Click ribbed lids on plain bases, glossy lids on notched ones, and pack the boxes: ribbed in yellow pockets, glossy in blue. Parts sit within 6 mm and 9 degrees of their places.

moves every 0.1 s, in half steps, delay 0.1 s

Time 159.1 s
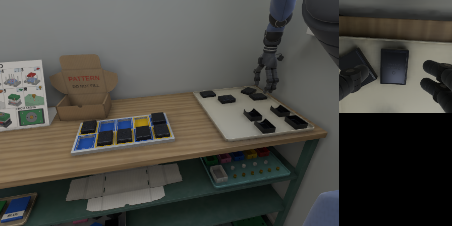C530 R620607504500600500518500402082t500447676i515552678m485552678e586440425

hold
hold
R498502500t500505500i500496500m500496500
R498510500i500490500m500489500
R496512499t500505500i500495500
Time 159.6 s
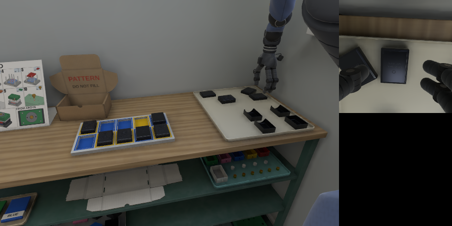C530 R619608504500600500518500402081t500448676i515551678m485552678e586440425

R498510498t500505500i500495500m500495500
R498510498t500505500i500496500m500497500
R498510498t500505500e515522507
R498508498t500505500i500495500m500494500e524522505
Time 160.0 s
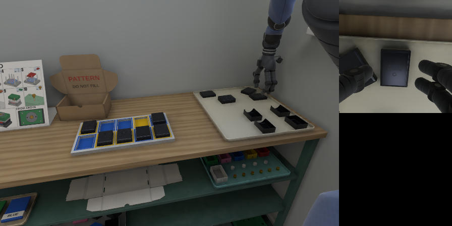C530 R619611504500600500518500402066t500454676i515544678m485543678e587442426

R500510498t500501500i500499500m500499500e522524504
R498522498e512532511
R498530498t500499500e520538512
R498528498e525536509
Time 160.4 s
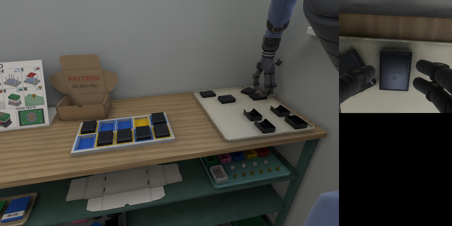C530 R619615504500600500518500402060t500457676i515541678m485540678e591445426

R498518498e519530506
R499506496e509522506
R499500496
hold
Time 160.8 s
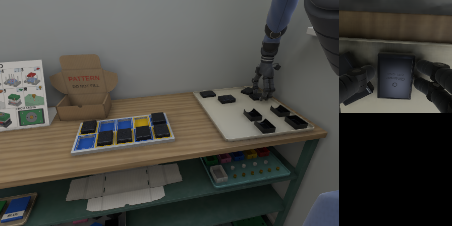C530 R619620504500600500518500402061t500457676i515541678m485541678e595449426

hold
hold
Rt500504500i500496500m500496500
R498498498t500505500i500495500m500495500
hold
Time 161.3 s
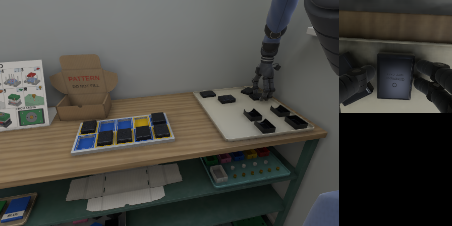C530 R619620504500600500518500402061t500458676i515541678m485540678e595449426

R498500498t500505500i500495500m500495500
R498498498i500497500m500497500
R498496498t500513497i500490498m500490498
R498486498t500523493i500483496m500483496
R498472498t500526492i500480495m500480495
